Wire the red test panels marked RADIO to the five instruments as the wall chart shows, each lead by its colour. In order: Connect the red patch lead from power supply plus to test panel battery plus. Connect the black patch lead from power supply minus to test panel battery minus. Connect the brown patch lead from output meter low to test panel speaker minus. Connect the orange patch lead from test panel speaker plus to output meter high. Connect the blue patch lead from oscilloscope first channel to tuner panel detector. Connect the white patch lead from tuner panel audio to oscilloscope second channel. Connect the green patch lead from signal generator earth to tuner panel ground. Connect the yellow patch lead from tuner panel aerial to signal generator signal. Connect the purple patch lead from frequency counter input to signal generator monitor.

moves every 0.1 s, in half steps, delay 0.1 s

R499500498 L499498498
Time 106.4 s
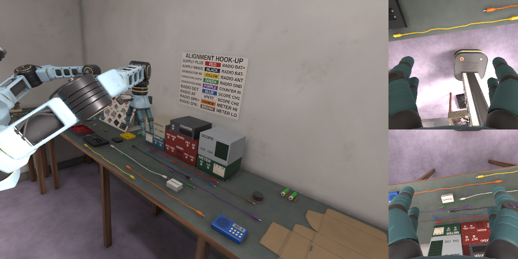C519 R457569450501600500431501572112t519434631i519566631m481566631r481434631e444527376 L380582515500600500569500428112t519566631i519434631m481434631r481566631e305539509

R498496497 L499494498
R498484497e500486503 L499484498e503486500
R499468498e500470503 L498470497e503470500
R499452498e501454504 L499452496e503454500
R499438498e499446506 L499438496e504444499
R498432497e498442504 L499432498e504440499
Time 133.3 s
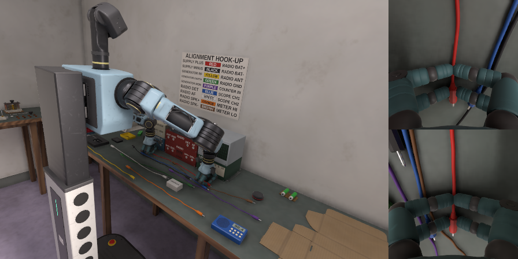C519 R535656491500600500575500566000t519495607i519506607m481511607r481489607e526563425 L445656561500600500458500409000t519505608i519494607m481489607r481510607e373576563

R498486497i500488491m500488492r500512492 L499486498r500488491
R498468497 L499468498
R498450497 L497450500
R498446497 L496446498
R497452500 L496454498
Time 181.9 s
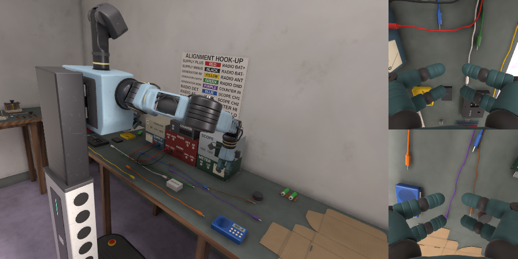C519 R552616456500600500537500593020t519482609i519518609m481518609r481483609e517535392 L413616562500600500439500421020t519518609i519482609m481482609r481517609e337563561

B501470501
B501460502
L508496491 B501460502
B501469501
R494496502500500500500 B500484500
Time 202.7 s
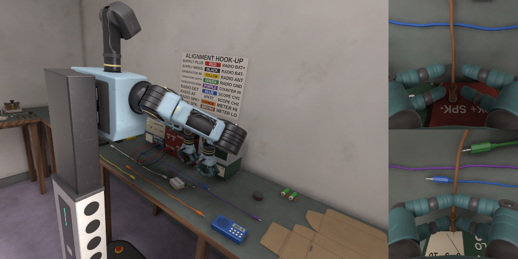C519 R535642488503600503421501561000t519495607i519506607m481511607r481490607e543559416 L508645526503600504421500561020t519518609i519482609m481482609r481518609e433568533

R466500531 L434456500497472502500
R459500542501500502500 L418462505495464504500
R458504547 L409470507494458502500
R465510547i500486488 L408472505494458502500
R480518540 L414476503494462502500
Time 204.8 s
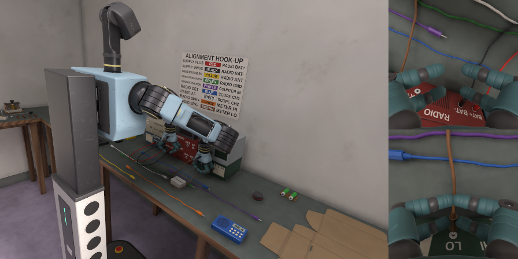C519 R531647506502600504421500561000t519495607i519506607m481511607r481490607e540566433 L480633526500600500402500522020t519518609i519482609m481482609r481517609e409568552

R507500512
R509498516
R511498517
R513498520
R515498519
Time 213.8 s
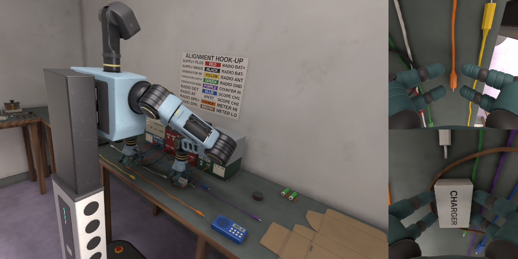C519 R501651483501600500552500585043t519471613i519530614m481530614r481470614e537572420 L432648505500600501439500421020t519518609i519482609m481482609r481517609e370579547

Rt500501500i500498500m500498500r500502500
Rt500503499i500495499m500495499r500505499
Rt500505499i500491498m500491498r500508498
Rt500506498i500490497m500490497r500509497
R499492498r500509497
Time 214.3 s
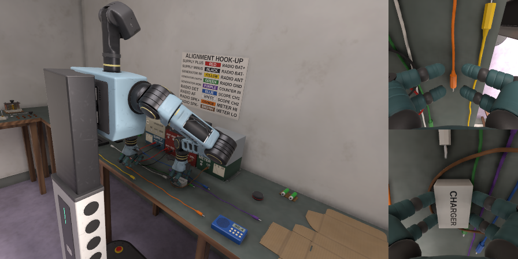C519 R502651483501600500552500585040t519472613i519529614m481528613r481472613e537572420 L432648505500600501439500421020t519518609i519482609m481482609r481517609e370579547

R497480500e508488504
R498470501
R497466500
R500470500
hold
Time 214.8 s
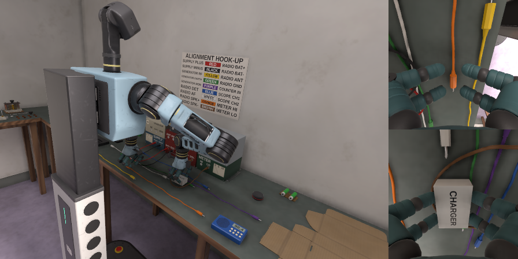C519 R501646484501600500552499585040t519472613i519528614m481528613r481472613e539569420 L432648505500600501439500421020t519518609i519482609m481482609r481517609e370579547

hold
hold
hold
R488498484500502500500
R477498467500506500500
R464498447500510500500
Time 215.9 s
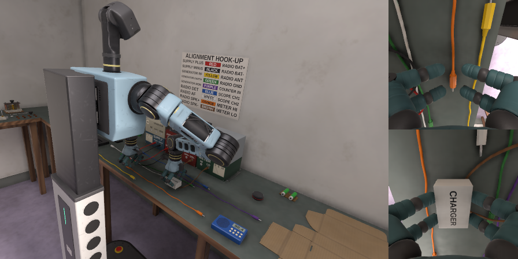C519 R493648470501600500560499580040t519472613i519528614m481528613r481472613e537570413 L431648505500600501439500421020t519518609i519482609m481482609r481517609e370579547

R494522492
hold
hold
hold
hold
Rt500503499i500496498m500495498r500504498
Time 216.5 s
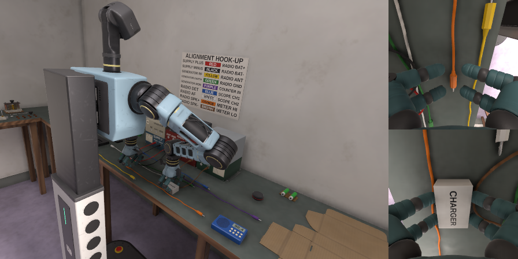C519 R492651469500600500560500580042t519472613i519530614m481529613r481471613e537571412 L432648505500600501439500421020t519518609i519482609m481482609r481517609e370579547

Rt500501500i500501500m500500499r500501500
Rt500497503i500504503m500504503r500496503
Rt500493505i500506505m500506505r500493505
Ri500505505m500505505r500494505
Rt500495503i500503503
R499500498m500502501
Ri500501500r500499500
R499492498
R499474498m500501500
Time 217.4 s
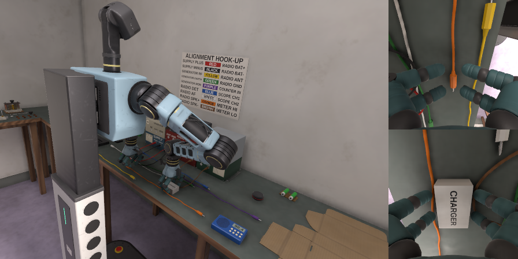C519 R492651469500600500560500580054t519464618i519535619m481535618r481465618e537571412 L432648505500600501439500421020t519518609i519482609m481482609r481517609e370579547

R504456495
R512442486
R525444473
R533458464
R533474467
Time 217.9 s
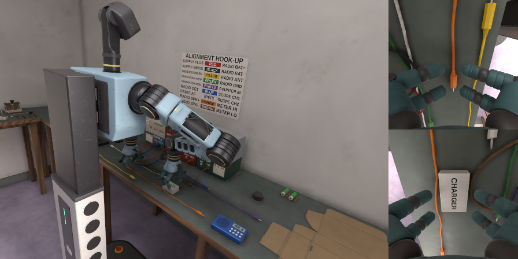C519 R495642467500600501560499580055t519464618i519536619m481536618r481464618e539564407 L432648505500600500439500421020t519518609i519482609m481482609r481517609e370579547

R520488477
hold
hold
hold
R510500487t500508494i500492494m500492494r500508494
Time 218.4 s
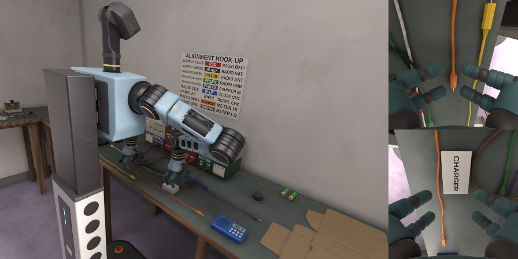C519 R498640463500600500560500580055t519464618i519536619m481536618r481464618e539561403 L432648505500600501439500421020t519518609i519482609m481482609r481517609e370579547

R524500472t500511491i500489491m500489491r500511491
R542500453t500511491m500489491r500511491
R552502440t500509496i500491495m500491495r500509495
R559502432500502500500t500508499i500491498m500491498r500509498
R559504429t500505500i500492499m500497499r500504500
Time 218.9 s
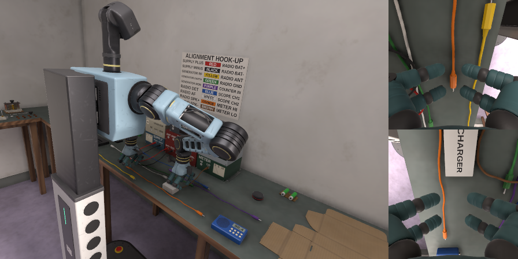C519 R507640454500600500560499580028t519479609i519523610m481522610r481478609e538551393 L432648505500600501439500421020t519518609i519482609m481482609r481517609e370579547

R558508428t500502500i500497499m500497500r500503500
R556514429t500502498i500496497m500496498r500503498
R554524433t500501500i500499500m500497500r500503500
R551532438t500502499i500496498m500497498r500503498
R542534450t500503499i500494498m500496498r500505498
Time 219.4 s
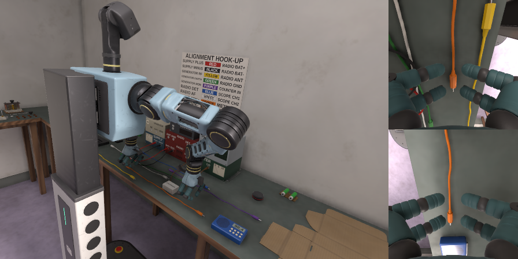C519 R519644440500600500561500580019t519482609i519517609m481518609r481482609e534539384 L432648505500600501439500421020t519518609i519482609m481482609r481517609e370579547

R529528462t500500501i500500501m500500501r500500501
R516518478t500499501i500502501m500501501r500499501
hold
hold
hold
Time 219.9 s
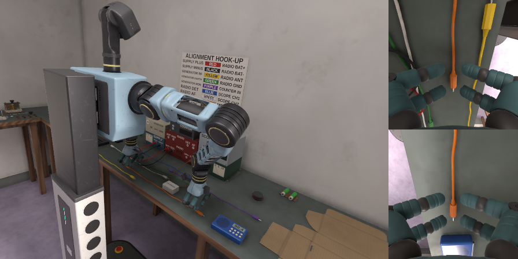C519 R523648435500600500561500580019t519482609i519517609m481518609r481483609e533538383 L432648505500600501439500421020t519518609i519482609m481482609r481517609e370579547

hold
R497510500 L496512498499498498500
R497524500 L496524498
R497536500 L497536500
R500542500 L497540500
R500536500 L499538498
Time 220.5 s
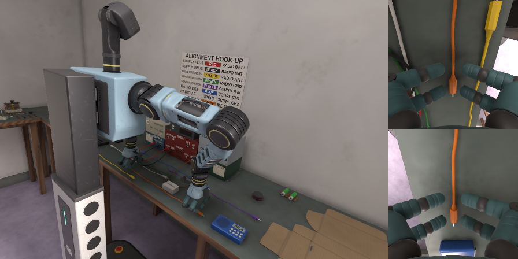C519 R523653435500600500561500580019t519482609i519517609m481518609r481482609e534542385 L432653505500600500440500420020t519518609i519482609m481482609r481517609e370581546

R499528498 L497530500
R497516500 L497518500
hold
R497510500m500500501 Li500500501m500500501r500501501
hold
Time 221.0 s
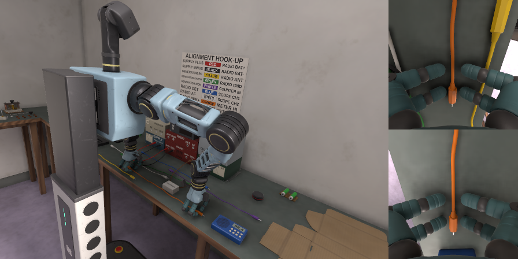C519 R523656435500600501560499580018t519483608i519517608m481517608r481483608e535544386 L432656505501600500440500420019t519517608i519482608m481483608r481517608e370581546

Ri500501502m500500502r500499502 Lt500501502r500502502
Rt500499502 Li500500502m500499502
Rt500504501i500496501m500496501r500504501 Lt500496501i500504501m500504501r500497501
Lr500496501
Rt500504501m500496501 Lt500496501i500504501
Rt500504501i500496501m500496501r500504501 Lt500496501i500504501m500504501r500496501
Rt500504501i500496501m500496501 Lt500496501i500504501m500504501r500496501
Rm500502501r500499501 Lt500496501i500504501m500499501r500502501
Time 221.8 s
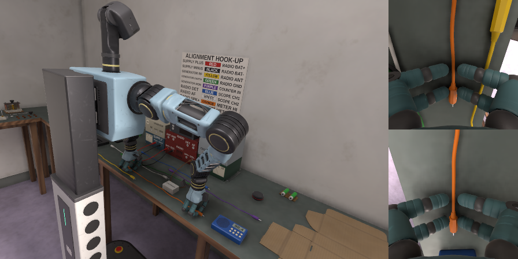C519 R523656435500600500561499580007t519489608i519512608m481513608r481487608e535544386 L431656505501600500440500420008t519511608i519488608m481487608r481512608e370581546

Rt500504501i500496501 Lt500496501i500504501m500498501
R500508500498500501500t500504501i500496501 Lt500496501i500504501
Rr500498502 Lt500496501i500504501
Rt500504502i500497502 Lt500501501i500499501m500499501r500501501
Rt500501500i500498500m500498500r500502500 Lt500498498i500505497m500505498r500495498
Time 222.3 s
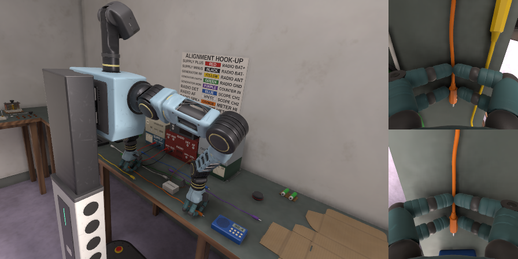C519 R523656435500600500560500580000t519493608i519508608m481514608r481487608e535544386 L431656505501600500440500420000t519506608i519492608m481487608r481514608e369581546

Rt500504497i500493495m500492496r500508496 Lt500494496i500510493m500511494r500489494
Rt500507494i500487490m500486491r500513491 Lt500492494i500513490m500514491r500486491
Rt500508494i500487490m500487491r500513491
R500500500 L498500501
R500486500 L498486501
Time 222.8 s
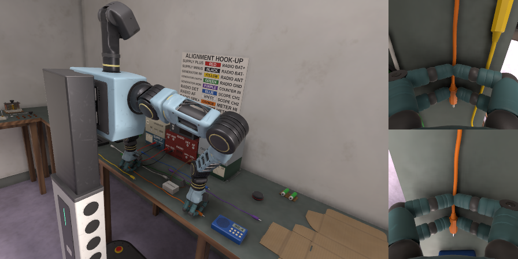C519 R523656435500600500560500580000t519495607i519507607m481511606r481489607e535544386 L431656505500600500440500420000t519506607i519494607m481489606r481511606e370582545

R500468500 L498468501e500488510
R499450498 L497452500e500482513
R497448500i500488491m500488492 L497448500e500482513
R497454500 L496454498e500488510
R497468500 L497468500
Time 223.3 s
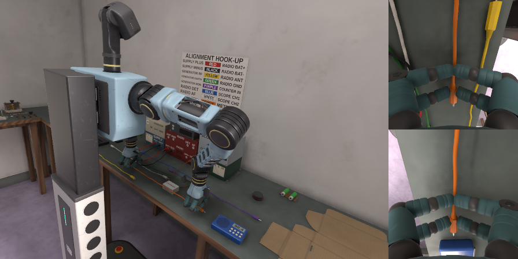C519 R523648435500600500561500580000t519495607i519507607m481511607r481489607e534538383 L431648505500600500440500420000t519506607i519494607m481489607r481511607e369579548

hold
Rr500512491
hold
L499500498
hold
R497498500
hold
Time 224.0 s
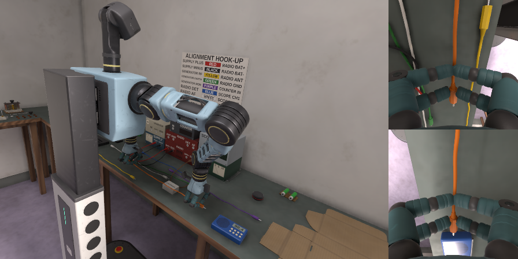C519 R523646435500600500561500580000t519495607i519506607m481511607r481489607e533536382 L432646505500600500440500420000t519506607i519494607m481489607r481511607e369579548

R498496501t500508494i500487489m500487490r500514490 L497496500t500492494i500512490m500513490r500487490
R501484504500498500500t500509493i500486488m500486489r500515489 L501484504500502500500t500491493i500513489m500514489r500486489
R506468511500494500500 L507468510500504500500
R514446522500492500500r500515488 L516448521500508500500i500514489
R520428533499488498500 L525430529500512500500
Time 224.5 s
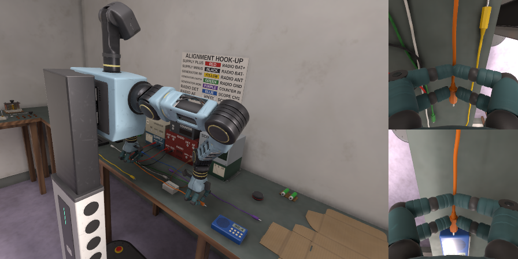C519 R524641437500600500559500581000t519495607i519506607m481511607r481490608e532534381 L433641507500600500438500422000t519505607i519494607m481489607r481511607e370577549

R526410543499486498500e488480484 L532412538500516500500r500486489
R528398549500482500500t500509493 L538398544500518500500m500515489
R530390555500478500500 L544390544501522502500
R525388556500474500500 L549386541501526502500
R518390559500468500500i500485488 L553390533501532502500
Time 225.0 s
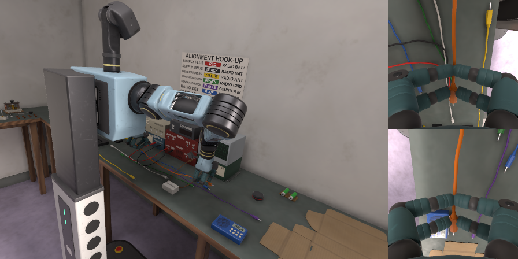C519 R530620447501600499547500588000t519495607i519506607m481511607r481490607e530531379 L441621515500600500428500431000t519505607i519494607m481490607r481511607e376570555

R509398561500462500500 L558398523501538502500e572460525
R496412561500458500500 L561414511501544502500e578458523
R485428559499454498500 L561430501501546502500e586444520
R476442554499454498500m500485488 L558442491503548500500e584442514
R472450549500452497500 L556450485503548500500e577438512
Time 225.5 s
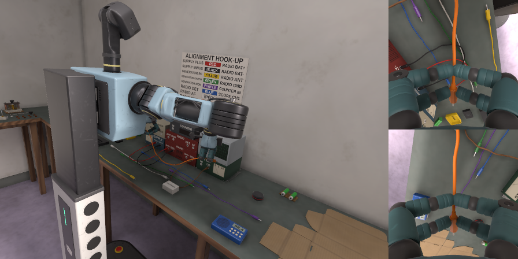C519 R529602460502600499516501599000t519495607i519506608m481511607r481490608e535535384 L455602518499600502409500459000t519505607i519494607m481490608r481511607e392560560

R470454546502452499500 L554454481503548500500e572448502
R468458544502454499500 L553456480502546499500e568456496
R470462546500454500500 L554460481502546499500e562458493
R475468549500454500500 L557466489502546499500e557454492
R484476558500454500500 L562476503502548499500e548460491
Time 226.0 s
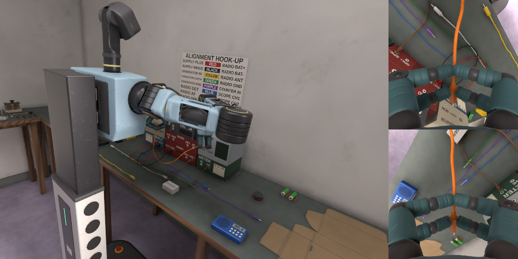C519 R524594470502600500482500598000t519495607i519506608m481511607r481490608e540541395 L468594514500600503400500492000t519505607i519494607m481490608r481511607e407550559

R491486564502454499500 L567486514502548499500e546468488
R497500565500454497500 L568498523502546499500e537486486
R500512563500454497500 L568510529502546499500t500491493e538492484
R503524560502454499500 L566524530502546499500
R504536558502454499500 L563538533503548498500
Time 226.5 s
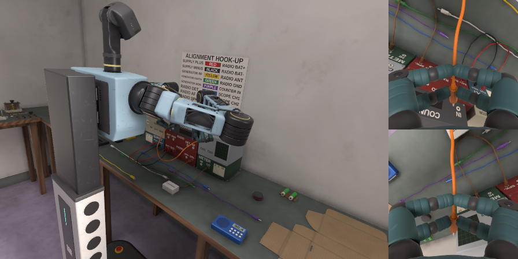C519 R524594483503600501453501589000t519495607i519506608m481511607r481490608e545548409 L481594519500600504403499523000t519505607i519494607m481490608r481511607e416546556

R504550555503454498500 L563554533502548496500
R503566550503456498500 L558572533502546496500
R503584543503460498500 L548592529502540496500e521542479
R504598535502466499500 L538610524503534498500e515554476
R503608523502476499500 L522624516503524498500e510556477
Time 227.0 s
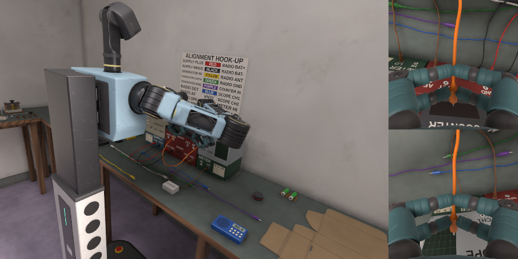C519 R526611494503600502427501569000t519495607i519506608m481511607r481490608e544555418 L494612526502600504416499554000t519505607i519494607m481490608r481511607e421552552

R501612512502482499500 L512630509500518497500r500485489
R501612504503488500500 L504632505500512497500
R501608502504492499500 L500628503500510497500m500515488
R500598500503494498500 L498616504r500485488
R500584500502494499500 L497598502500506497500t500491493
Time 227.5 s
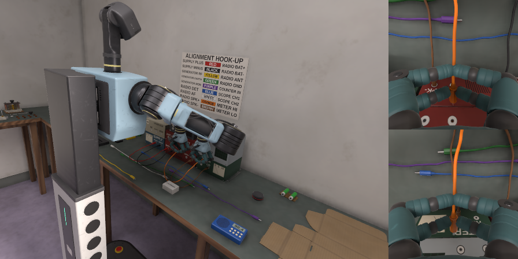C519 R526632495503600503422500563000t519495607i519506608m481511607r481490608e542563420 L496636527503600504420500561000t519505607i519495607m481490608r481511607e423563546

R500564500 L496576501
R499546498502498499500 L496556501500504497500
R499526498 L496534498
hold
hold
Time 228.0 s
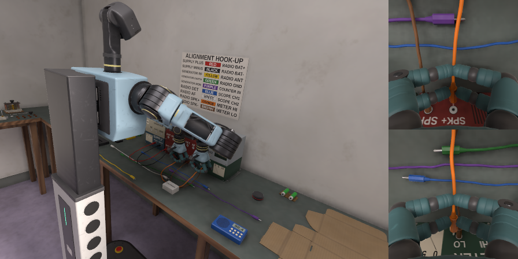C519 R527641495503600503421500561000t519495607i519506608m481511607r481490608e540566421 L496648527504600504422500563000t519505607i519495607m481490608r481511607e423568543

R497500500
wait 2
L500496507
L505494514
L509494516
L509496516
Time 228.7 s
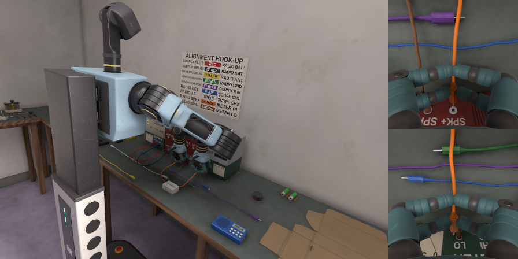C519 R527642495503600504421500561000t519495607i519506608m481511607r481490608e540566421 L496647528504600504422500562000t519505607i519495607m481490608r481511607e424568543

L510502513
L508504514
L507504512
L508500514
L508498514
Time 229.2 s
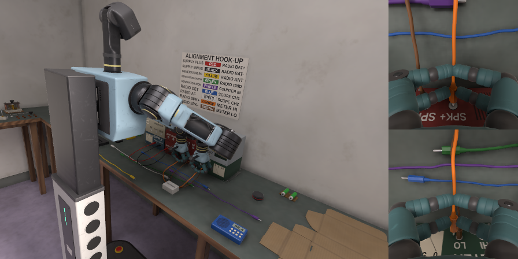C519 R527642495503600504421500561000t519495607i519506608m481511607r481490608e540566421 L499648531504600504422500563000t519505607i519495607m481490608r481511607e425568542

L511496517
L512498519
L513498520
hold
L505500514
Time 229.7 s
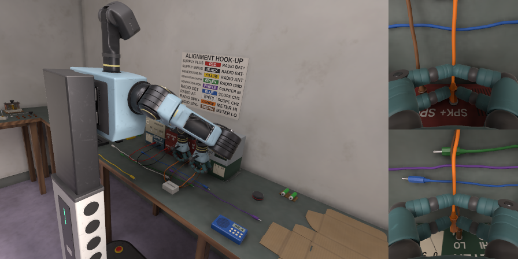C519 R526641495503600504421500561000t519495607i519506608m481511607r481490608e540566421 L501648533504600504422501562000t519505607i519495607m481490608r481511607e427568540

L498500504
L493500498
hold
L493500498
hold
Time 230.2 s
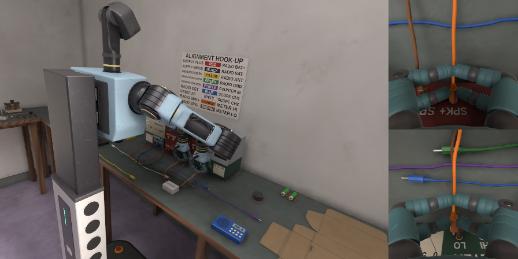C519 R527642496503600504421500561000t519495607i519506608m481511607r481490608e540566421 L500648533504600504422501562000t519505607i519495607m481490608r481511607e426568541

hold
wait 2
Lt500493494i500512490m500513489r500487489
Lt500500498i500503496m500506495r500494495
Lt500509501i500492501m500496500r500503500
Lt500512502i500488502m500493501r500507501
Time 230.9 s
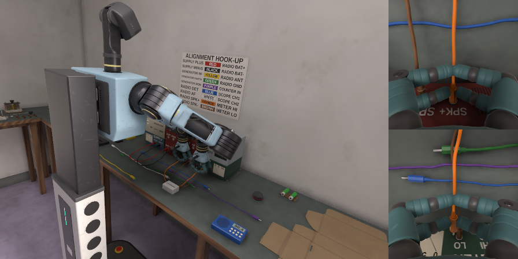C519 R527642495503600504421500561000t519495607i519506608m481511607r481490608e540566421 L500648533504600504422500562000t519506607i519494607m481489608r481511608e426568541

Lt500512503i500487503m500493502r500507502
Li500492502m500494502r500506502
Lt500502501i500497501m500497501r500503501
Lm500499500r500501500
L498490497m500501500
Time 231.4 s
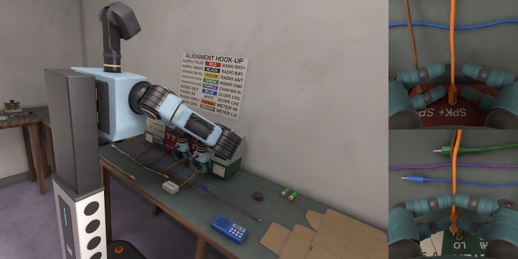C519 R527642495503600504421500561000t519495607i519506608m481511607r481490608e540566421 L500648533504600504422500562020t519518610i519482609m481481610r481518609e426568541

L495474494r500499500e500484510
R491498504 L482460493500496500500
R481500515 L465452494500488500500
R468500527 L443454498498476501500
R455502540500498500500 L424460503497466502500
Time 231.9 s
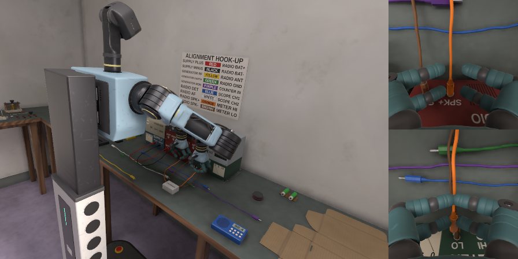C519 R524642498503600504421500561000t519495607i519506608m481511607r481490608e540567423 L494640532504600505417501556020t519518610i519482609m481483609r481517609e422564546

R450504546e489518554 L410466508495460504500
R452510549 L405470510494458505500
R468516544 L408474508494458505500
R486522538 L418478505495462504500
R502524529 L431484502495470504500
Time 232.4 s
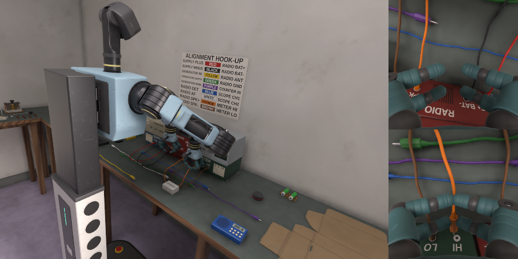C519 R517645508503600503420500561000t519495607i519506608m481511607r481490608e537571434 L476634534501600502405501530020t519518610i519482609m481483609r481517609e406563555

R507522520 L447486500497478502500
R507516512 L464490500497484502500
hold
L492498499
hold
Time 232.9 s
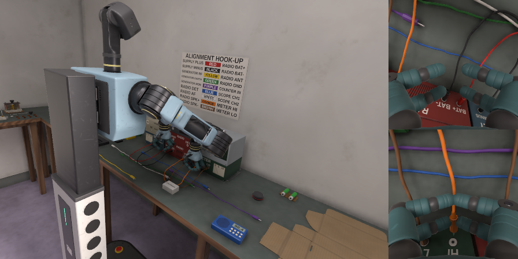C519 R518648510503600503420500561000t519495607i519506608m481511607r481490608e536572436 L470633534500600500402500521020t519518610i519482609m481483609r481517609e399563557

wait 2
R505494506
R511490511
R515490516
R514496515
R511502514
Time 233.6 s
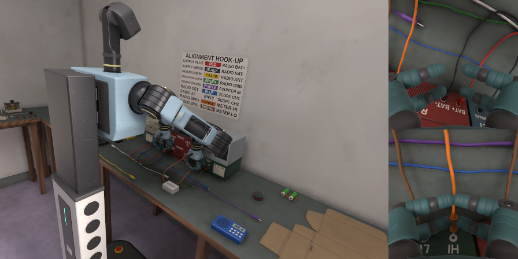C519 R520647512503600504420500560000t519495607i519506608m481511607r481490608e536572438 L470633534500600500402500521020t519518610i519482609m481483609r481517609e399563557

R510504513
R507502512
R507500512
R510498513
R512498516
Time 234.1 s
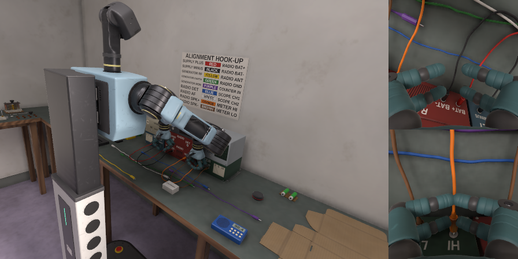C519 R522647515503600504420500560000t519495607i519506608m481511607r481490608e535572440 L470633534500600500402500521020t519518610i519482609m481483609r481517609e399563557

R515498519
R515498519
R513496517
R509498511
R502498503
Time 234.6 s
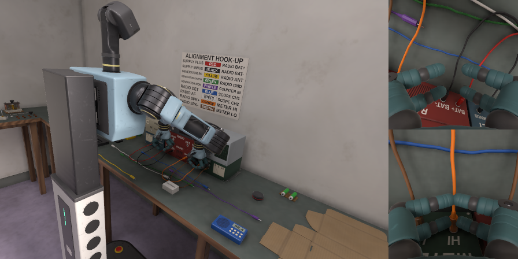C519 R524647516503600504420500560000t519495607i519506608m481511607r481490608e534572442 L470633533500600500402500521020t519518610i519482609m481483609r481517609e399563557

R498498497
R496498495
hold
hold
hold
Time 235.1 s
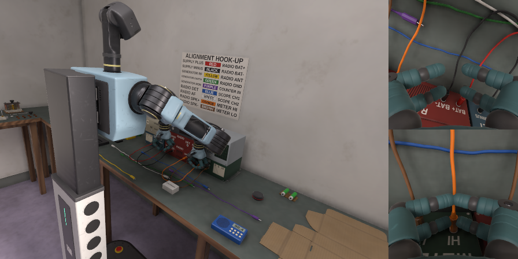C519 R523647516503600504420500560000t519495607i519506608m481511607r481490608e535572441 L471633534500600500402500521020t519518610i519482609m481483609r481517609e399563558

Ri500486487m500485489
Rt500504496i500491492m500490493r500510492
Rt500495500i500502498m500499499r500501498
Rt500488501i500510501m500506501r500493501
Rt500488502i500512501m500507501r500493501
Rt500490502i500512502m500507502r500493502
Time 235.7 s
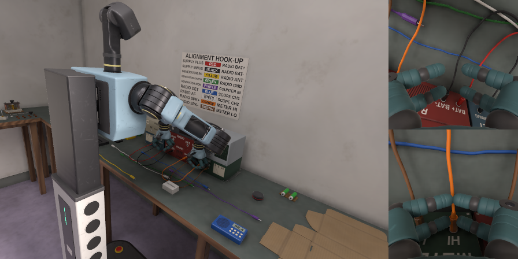C519 R523647516503600504420500560011t519486608i519513608m481515608r481485608e535572441 L470633534500600500402500521020t519518610i519482609m481483609r481517609e399563557

Rt500496501i500506501m500504501r500496501
Rt500499500i500502500m500501500r500499500
R497496500t500501500i500499500
R495484496m500499500
R493468490500502500500
